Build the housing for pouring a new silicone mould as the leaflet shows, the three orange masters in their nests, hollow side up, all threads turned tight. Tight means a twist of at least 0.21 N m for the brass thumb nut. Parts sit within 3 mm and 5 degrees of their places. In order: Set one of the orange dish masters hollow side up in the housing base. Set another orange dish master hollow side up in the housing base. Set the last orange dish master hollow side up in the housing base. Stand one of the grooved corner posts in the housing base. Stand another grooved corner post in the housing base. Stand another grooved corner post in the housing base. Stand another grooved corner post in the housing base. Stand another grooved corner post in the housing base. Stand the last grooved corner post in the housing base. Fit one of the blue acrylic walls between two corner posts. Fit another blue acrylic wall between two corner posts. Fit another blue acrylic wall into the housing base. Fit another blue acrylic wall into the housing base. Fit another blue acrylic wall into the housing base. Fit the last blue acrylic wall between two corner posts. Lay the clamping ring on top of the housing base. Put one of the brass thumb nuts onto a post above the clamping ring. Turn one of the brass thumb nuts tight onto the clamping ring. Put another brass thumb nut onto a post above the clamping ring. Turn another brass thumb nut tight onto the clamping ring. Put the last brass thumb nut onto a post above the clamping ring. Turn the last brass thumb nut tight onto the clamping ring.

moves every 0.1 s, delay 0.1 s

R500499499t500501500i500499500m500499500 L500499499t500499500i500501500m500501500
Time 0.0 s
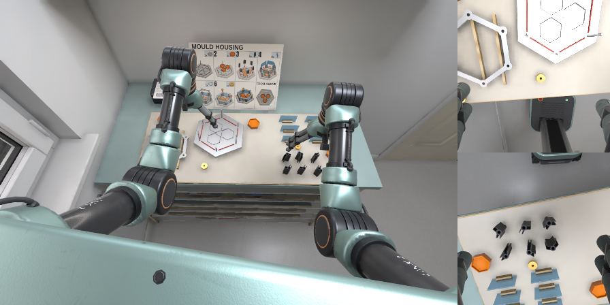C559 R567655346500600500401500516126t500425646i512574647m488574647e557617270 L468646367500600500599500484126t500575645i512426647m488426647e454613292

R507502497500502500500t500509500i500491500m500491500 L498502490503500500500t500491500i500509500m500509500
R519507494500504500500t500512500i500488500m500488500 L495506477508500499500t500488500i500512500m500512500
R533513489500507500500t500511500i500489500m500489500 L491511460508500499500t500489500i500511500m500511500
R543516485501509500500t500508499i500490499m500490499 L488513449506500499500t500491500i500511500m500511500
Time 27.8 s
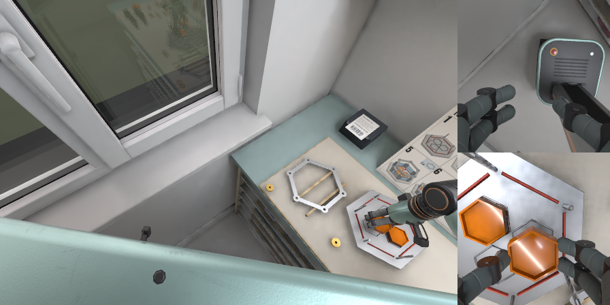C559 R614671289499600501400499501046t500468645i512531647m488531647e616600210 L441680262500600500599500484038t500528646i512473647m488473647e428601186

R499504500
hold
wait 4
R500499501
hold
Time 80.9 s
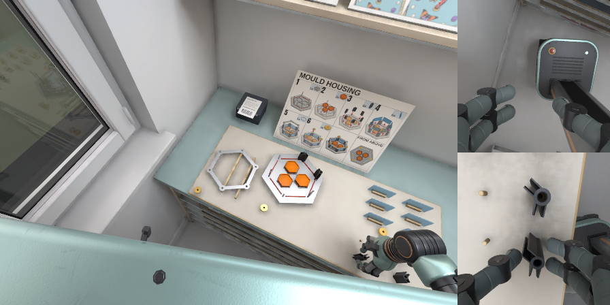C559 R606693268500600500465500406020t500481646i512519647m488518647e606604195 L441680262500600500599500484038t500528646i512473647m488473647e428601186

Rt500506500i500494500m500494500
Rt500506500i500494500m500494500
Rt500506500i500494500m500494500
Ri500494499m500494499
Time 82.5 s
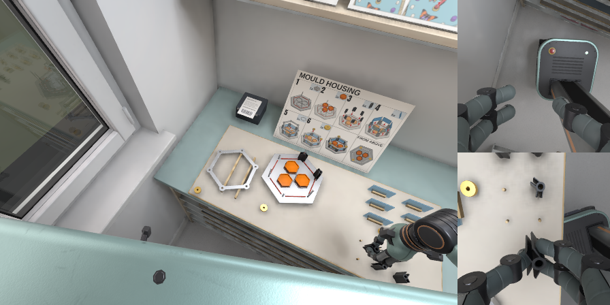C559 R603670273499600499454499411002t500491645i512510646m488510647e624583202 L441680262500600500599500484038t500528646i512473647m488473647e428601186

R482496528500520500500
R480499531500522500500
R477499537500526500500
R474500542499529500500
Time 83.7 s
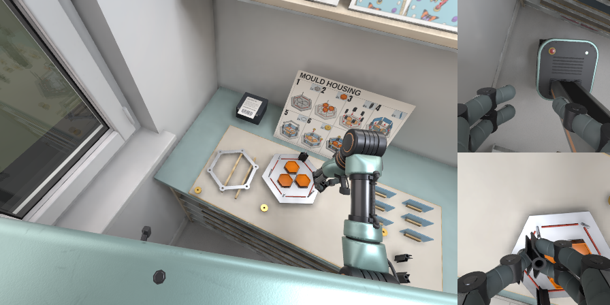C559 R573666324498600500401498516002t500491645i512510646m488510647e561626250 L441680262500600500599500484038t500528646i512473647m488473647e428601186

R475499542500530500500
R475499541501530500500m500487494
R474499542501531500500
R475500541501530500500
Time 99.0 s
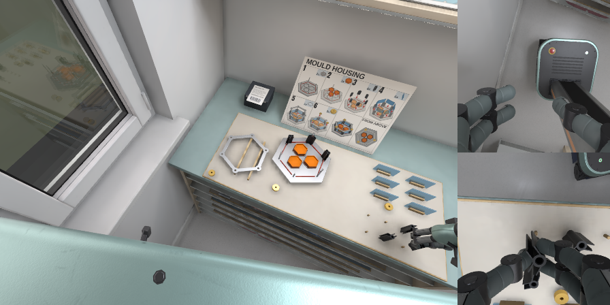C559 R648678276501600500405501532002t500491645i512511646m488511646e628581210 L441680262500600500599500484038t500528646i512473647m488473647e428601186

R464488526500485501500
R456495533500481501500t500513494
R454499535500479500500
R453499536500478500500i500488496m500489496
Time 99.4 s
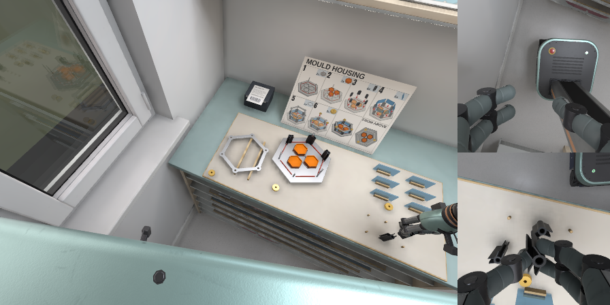C559 R633674288499600500400499509002t500491645i512510646m488511646e620597214 L441680262500600500599500484038t500528646i512473647m488473647e428601186

R453499536500479500500i500488495
R452499536500479500500t500514493m500489495
R452500535500479500500
R453500535500479501500
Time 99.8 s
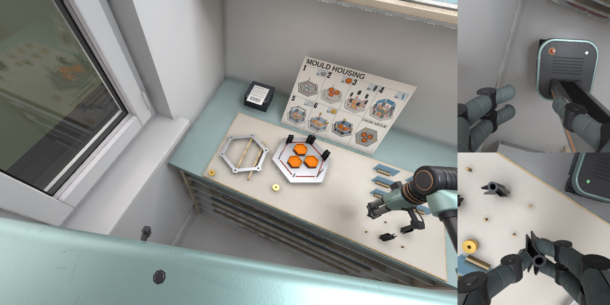C559 R613674303499600499403499477002t500491645i512510646m488511646e601616226 L441680262500600500599500484038t500528646i512473647m488473647e428601186

R453500535500478501500
R454499535500478500500
R453499534500479500500
R453499535500479500500
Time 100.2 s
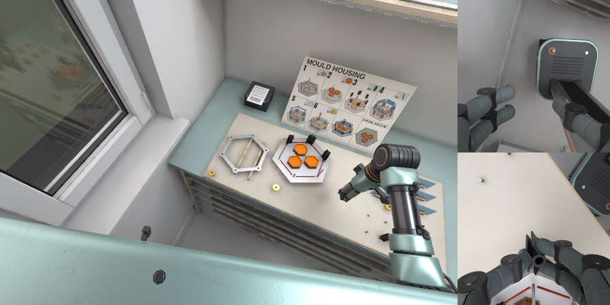C559 R594674318498600499415498448002t500491645i512510646m488511646e579625243 L441680262500600500599500484038t500528646i512473647m488473647e428601186

R454500534500479500500
R453500535500478500500
R456501533500480500500
R460502529500482500500
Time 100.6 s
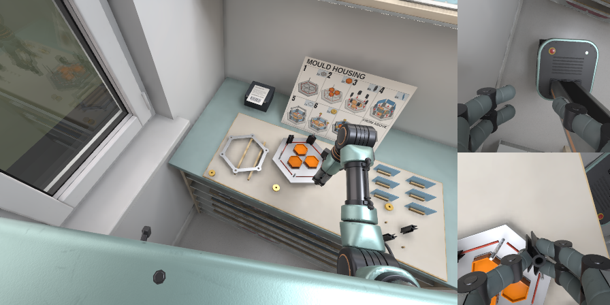C559 R574675333499600497435497424002t500491645i512510646m488511646e561624258 L441680262500600500599500484038t500528646i512473647m488473647e428601186

R470506522500486500500
R481511513500491500500
R491510506500496500500
hold
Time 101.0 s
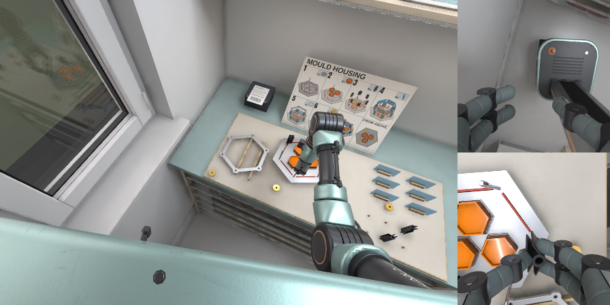C559 R563678341499600496449496414002t500491645i512510646m488511646e554621264 L441680262500600500599500484038t500528646i512473647m488473647e429601186

R500500499
R501499498501500501500
hold
R500499499
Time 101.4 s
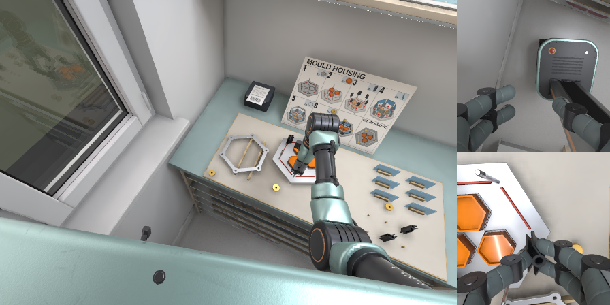C559 R563679341499600497450497414002t500491645i512510646m488511646e554621264 L441680262500600500599500484038t500528646i512473647m488473647e428601186

R501500500499500500500
R502500501498501500500
R503500501
R502503500
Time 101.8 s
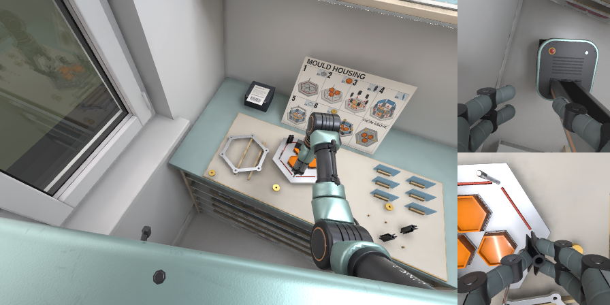C559 R564679342499600495449495414002t500491645i512510646m488511646e555620266 L441680262500600500599500484038t500528646i512473647m488473647e428601186

R501504499
R500504499
R499505499
R500505499
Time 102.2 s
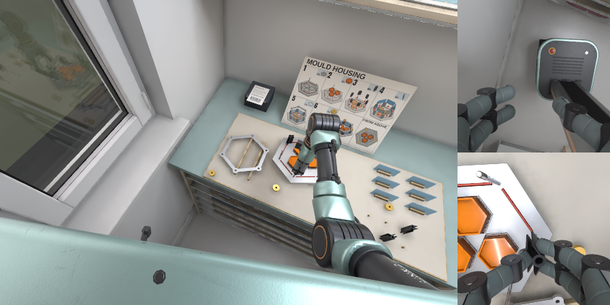C559 R564681342498600495449495414002t500491645i512510646m488510646e555620266 L441680262500600500599500484038t500528646i512473647m488473647e428601186

R500504499
R500504499
R500505499
R500505499
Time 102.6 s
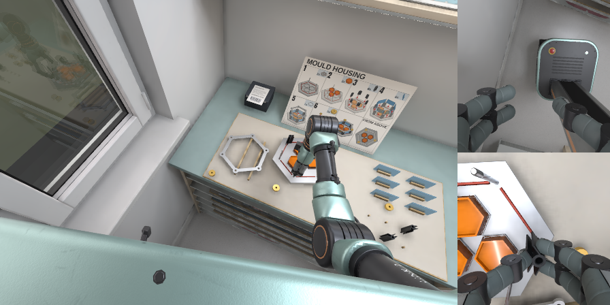C559 R564683342498600495449495414002t500491645i512510646m488511646e556620266 L441680262500600500599500484038t500528646i512473647m488473647e428601186

R500505499
R500505499
R500505499
R500504499
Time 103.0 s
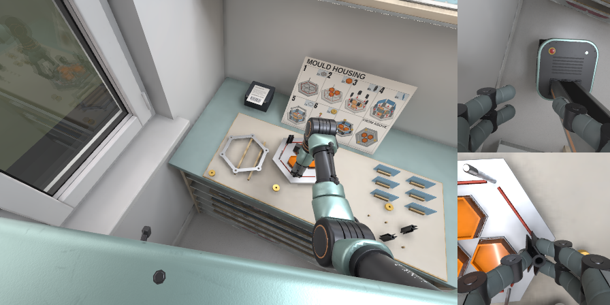C559 R564686342498600495449495414002t500491645i512510646m488511646e556620266 L441680262500600500599500484038t500528646i512473647m488473647e428601186

R500504499
R500503499
R500501499
R500502499
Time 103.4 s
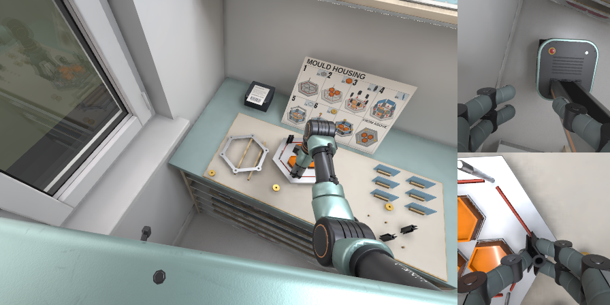C559 R564688342499600495449495414002t500491645i512510646m488511646e556620267 L441680262500600500599500484038t500528646i512473647m488473647e428601186

hold
R500499499
Rt500513494i500487494
hold
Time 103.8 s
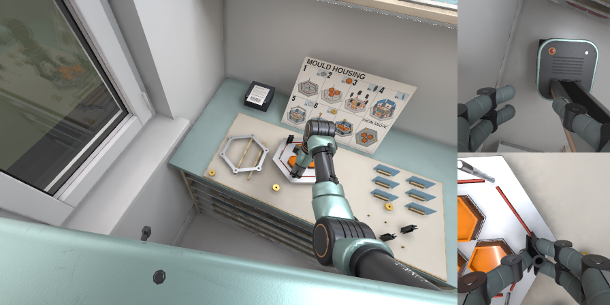C559 R564688342499600495449495414002t500492645i512510646m488511646e556620267 L441680262500600500599500484038t500528646i512473647m488473647e428601186

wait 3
Rt500510496i500491496m500492497
Rt500503499i500497499m500497499
Rt500499500i500501500m500501500
Rt500498500i500502500m500502500
Rt500497500i500503500m500503500
Rt500496500i500504500m500504500
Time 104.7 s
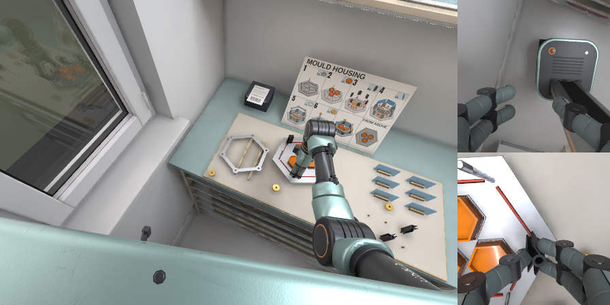C559 R564688342498600495449495414006t500489646i512512646m488512646e556620267 L441680262500600500599500484038t500528646i512473647m488473647e428601186

Rt500491500i500508500m500509500
Ri500509500m500510500
Ri500508500m500510500
Ri500502500m500501500
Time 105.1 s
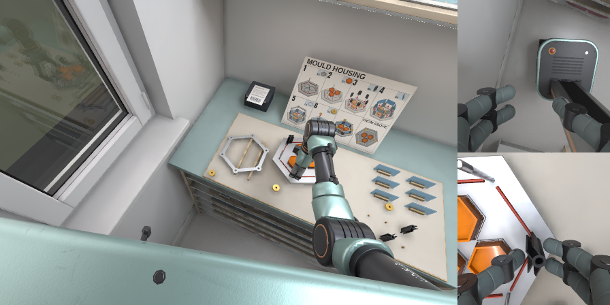C559 R564688342498600495449495414023t500481646i512520646m488522646e556620266 L441680262500600500599500484038t500528646i512473647m488473647e428601186

Ri500499500m500497500
hold
R500496499i500498500
R500484499
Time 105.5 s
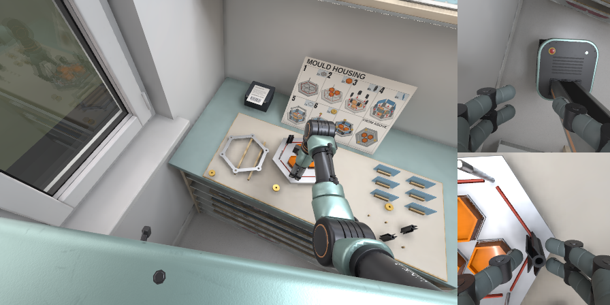C559 R564688342498600495449495414022t500480646i512520646m488519646e556620266 L441680262500600500599500484038t500528646i512473647m488473647e428601186

R502471497500501500500
R510465493500507500500
R520468487500514500500
R531479481501521500500
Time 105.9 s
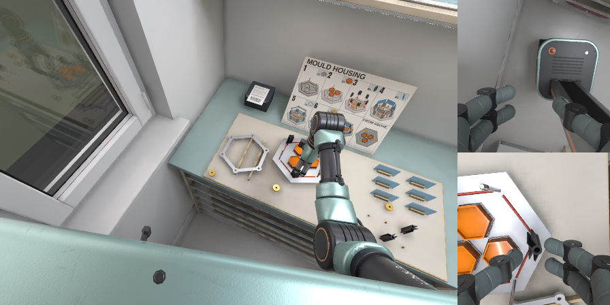C559 R567676340498600496443495418022t500480646i512519646m488519646e557621265 L441680262500600500599500484038t500528646i512473647m488473647e429601186

R540490477501527500500
R543497474500529500500
R544499474500530500500
R543500475500530500500
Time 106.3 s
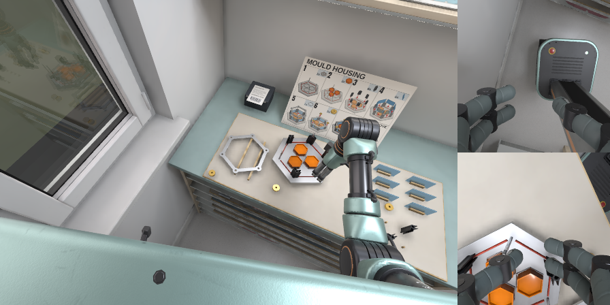C559 R585673330497600498413496450022t500480646i512519646m488519646e573624253 L441680262500600500599500484038t500528646i512473647m488473647e428601186

R543499475500530500500
R543499474500530500500
R543500474500530499500
R543500475500530499500
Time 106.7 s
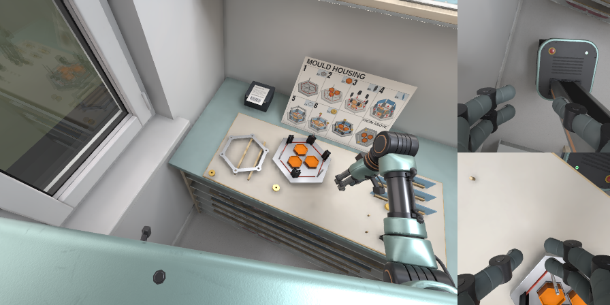C559 R603673319497600499400497491022t500480646i512519646m488519646e590621242 L441680262500600500599500484038t500528646i512473647m488473647e428601186

R543499475500530499500
R543499475500530500500
R542499475500530500500
R542499475500530499500
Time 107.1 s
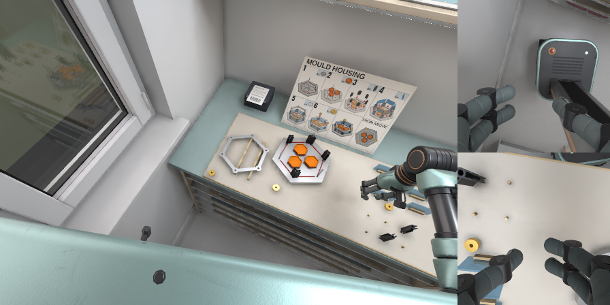C559 R621673309497600500406497535022t500480646i512519646m488519646e606612231 L441680262500600500599500484038t500528646i512473647m488473647e428601186

R543499474499531499500
R542500475499530500500
R542500475500530500500
R542501475500530499500
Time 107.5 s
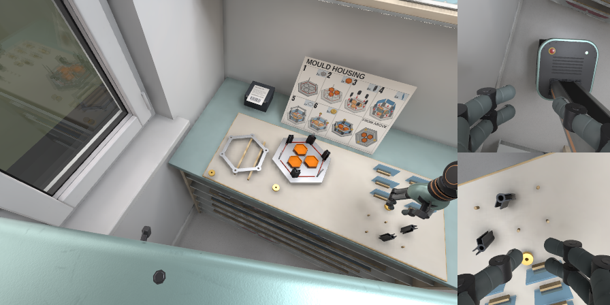C559 R640673298498600501431498572022t500480646i512519646m488519646e618601223 L441680262500600500599500484038t500528646i512473647m488473647e428601186

R539504477500528499500
R531516481499522499500
R522526486499516499500
R510526494500508499500
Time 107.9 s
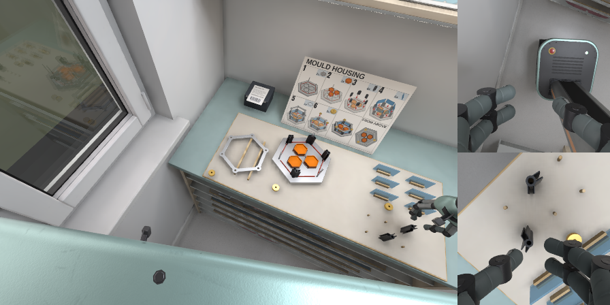C559 R654680290499600500458499591022t500480646i512519646m488519646e620598223 L441680262500600500599500484038t500528646i512473647m488473647e428601186

R503520498500503499500
R499512499
hold
hold
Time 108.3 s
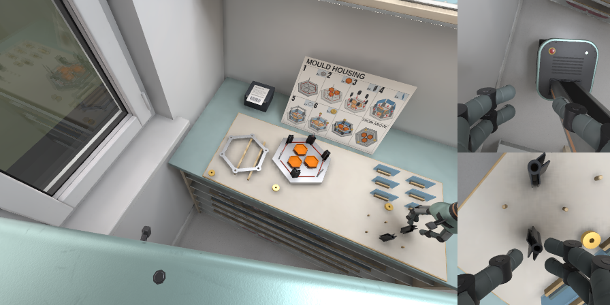C559 R655685289499600500461500592022t500480646i512519646m488519646e618601224 L441680262500600500599500484038t500528646i512473647m488473647e428601186

hold
R499507500
R498514501
R498516502
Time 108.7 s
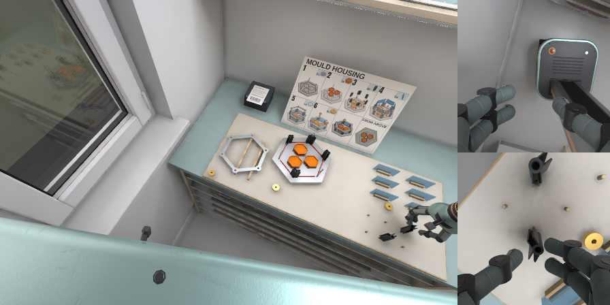C559 R655689290499600500461500592022t500480646i512519646m488519646e616603226 L441680262500600500599500484038t500528646i512473647m488473647e428601186

R499512501500500499500
R499507500
hold
hold
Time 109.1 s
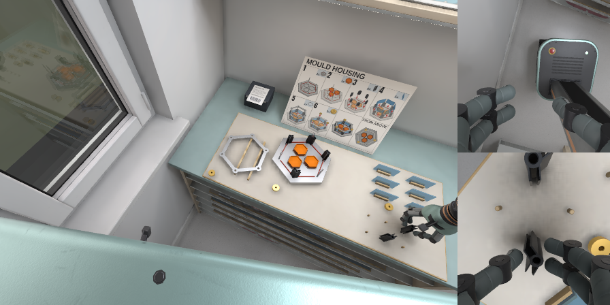C559 R655692290500600500461500592022t500480646i512519646m488519646e614605228 L441680262500600500599500484038t500528646i512473647m488473647e428601186

hold
Rt500505500i500496500m500496501
hold
Rt500505500i500495500m500496500
Rt500505500i500495500m500494500
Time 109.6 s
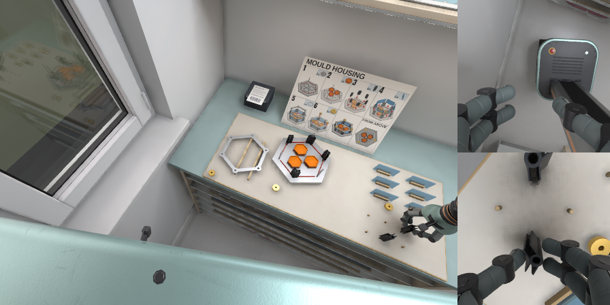C559 R655692290500600500461500592014t500484646i512515646m488516647e614605228 L441680262500600500599500484038t500528646i512473647m488473647e428601186

Rt500505500i500495500m500494500
Rt500505500i500495500
Rt500505500i500495500m500494500
Rt500500499i500500499m500494500
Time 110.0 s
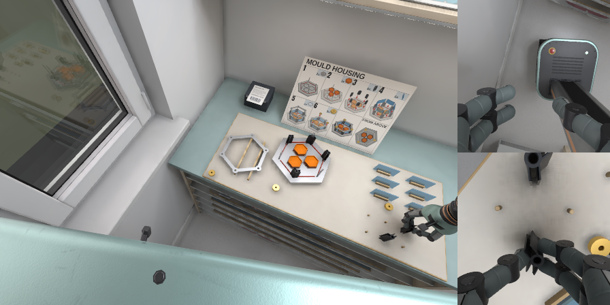C559 R655692290500600500461500592006t500488646i512511647m488511647e614605228 L441680262500600500599500484038t500528646i512473647m488473647e428601186

Ri500501499m500493499
Rt500506498i500496499m500496498
Rt500513496i500492498m500494497
Rm500495497
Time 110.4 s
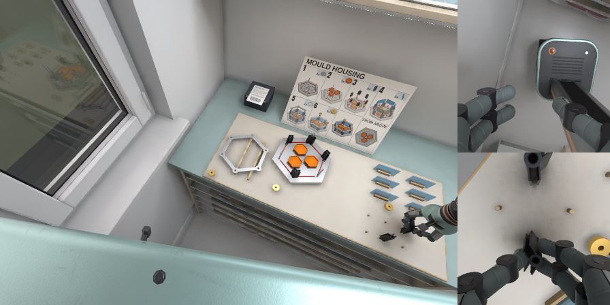C559 R655692290500600500461500592004t500489646i512510646m488509647e614605228 L441680262500600500599500484038t500528646i512473647m488473647e428601186

R499491499t500509496i500494498
R499476500t500509496i500493497m500491496
R497460501500499500500t500511495i500491496m500490495
R492449504500498500500
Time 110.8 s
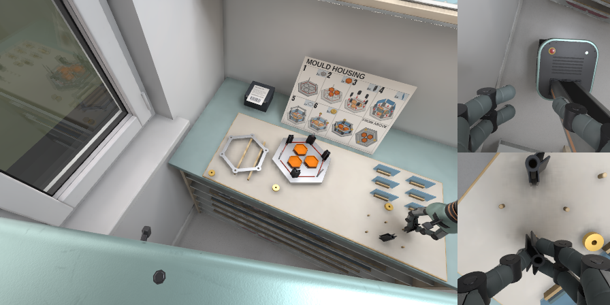C559 R655683290500600500460500592002t500490646i512510647m488509647e618601223 L441680262500600500599500484038t500528646i512473647m488473647e428601186

R484448509500496501500i500491496m500490495
R474456516500492501500t500513494i500490496m500489495
R464472523500489501500t500515493i500488495m500488495
R457487530500487500500
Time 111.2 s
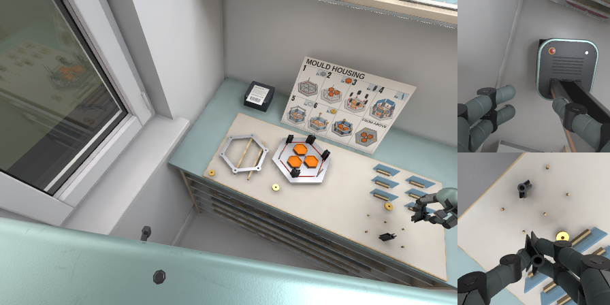C559 R645666297500600500451500587002t500490646i512510646m488509647e623594222 L441680262500600500599500484038t500528646i512473647m488473647e428601187

R452496534500485500500
R449498535501484501500
R449499534501484501500
R448499534500483500500
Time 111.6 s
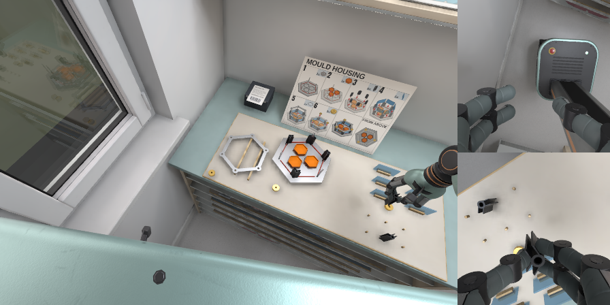C559 R627665309499600501435499576002t500490646i512510646m488509647e614606229 L441680262500600500599500484038t500528646i512473647m488473647e428601186

R449499534500484500500
R448499535500484500500
R449499534500484500500
R450499534501484500500
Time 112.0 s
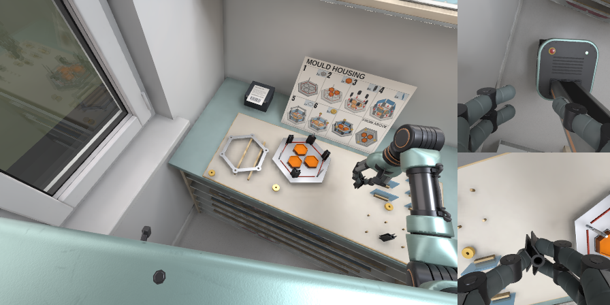C559 R606665324499600501418499558002t500490646i512510646m488509647e595618245 L441680262500600500599500484038t500528646i512473647m488473647e428601186

R450499533501484500500
R450499532500484500500
R450499533500484501500
R450499534501484501500
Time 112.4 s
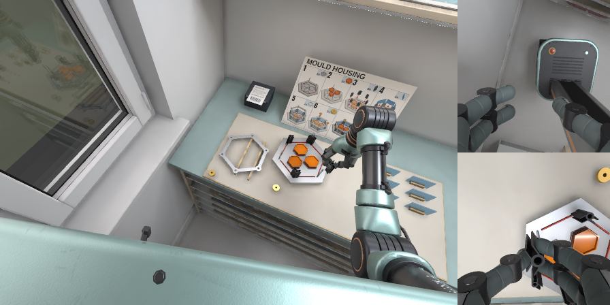C559 R585665339498600500407498537002t500490646i512510646m488509647e574621260 L441680262500600500599500484038t500528646i512473647m488473647e428601186

R451499533501484500500
R449499534501484500500
R453500531500485500500
R458501528500487500500
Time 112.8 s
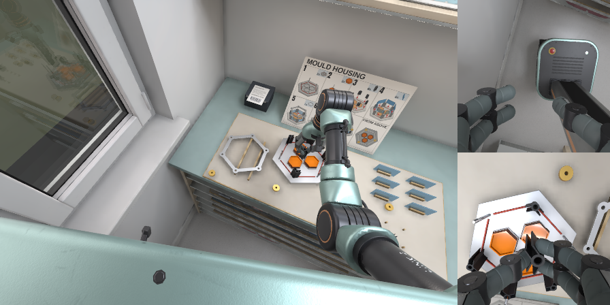C559 R562665355497600500401498512002t500490646i512510646m488509647e555613276 L441680262500600500599500484038t500528646i512473647m488473647e429601186

R468505521501490500500
R480509512501494501500
R490508505501496501500
R497503502
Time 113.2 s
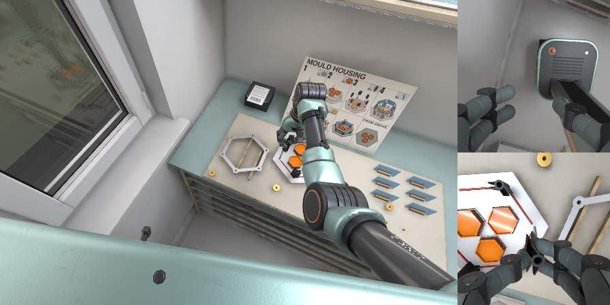C559 R552668361497600500400497500002t500490646i512510646m488509647e550608282 L441680261500600500599500484038t500528646i512473647m488473647e429601186

hold
hold
hold
Rt500514493i500487494
hold
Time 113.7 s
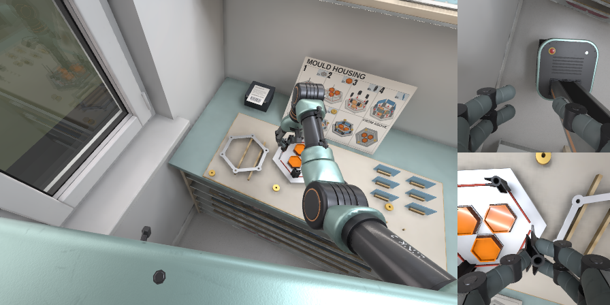C559 R552669362497600500400497500002t500490645i512510646m488509647e550608282 L441680262500600500599500484038t500528646i512473647m488473647e428601186

R502500498
hold
hold
hold
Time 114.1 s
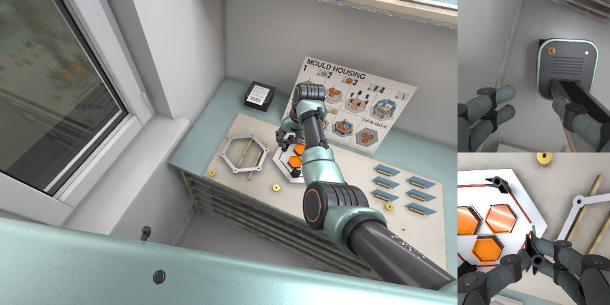C559 R552669362497600500400497500002t500491645i512510646m488509647e550608282 L441680262500600500599500484038t500528646i512473647m488473647e428601186

R500500499499500500500
R501502498498500500500
R501504498
R501504499
R500504499
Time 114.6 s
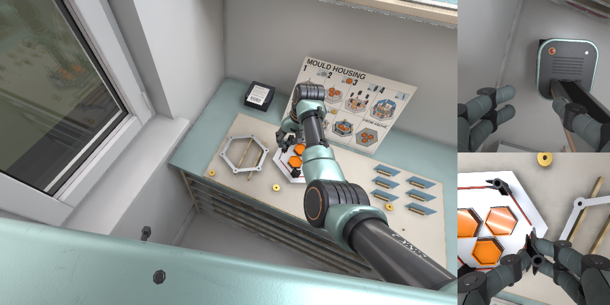C559 R552670361497600498400497500002t500491645i512510646m488509647e551607283 L441680262500600500599500484038t500528646i512473647m488473647e428601186

R500504499
R500505499
R501505499
R501504499
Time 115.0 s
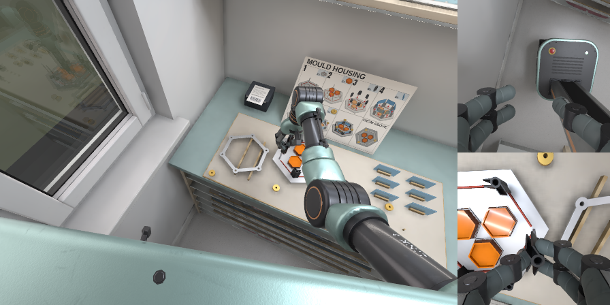C559 R552673361497600498400497500002t500491645i512510646m488509647e551607283 L441680262500600500599500484038t500528646i512473647m488473647e428601186

R500504499
R500504499
R500505499
R500505499
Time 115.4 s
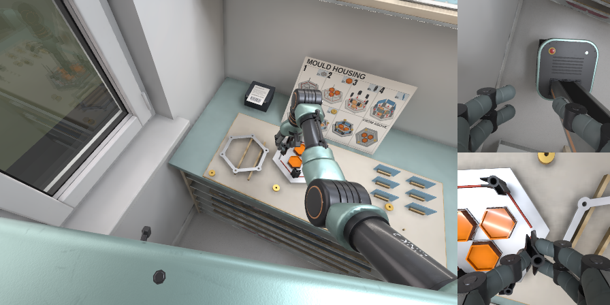C559 R552675361497600498400497500002t500491645i512510646m488509647e552607283 L441680262500600500599500484038t500528646i512473647m488473647e428601186

R500505499
R501504499
R501504499
R500504499
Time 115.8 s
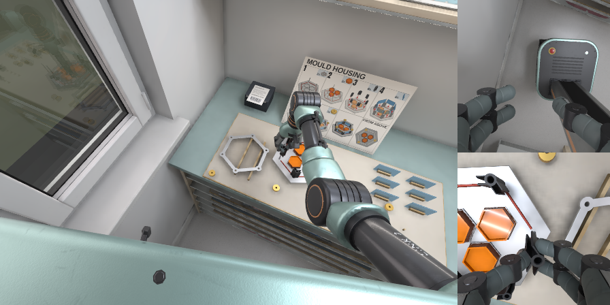C559 R552677361497600498400497500002t500491645i512510646m488509647e552607284 L441680262500600500599500484038t500528646i512473647m488473647e428601186

R500505498
R500505499
R500505499
R500504499
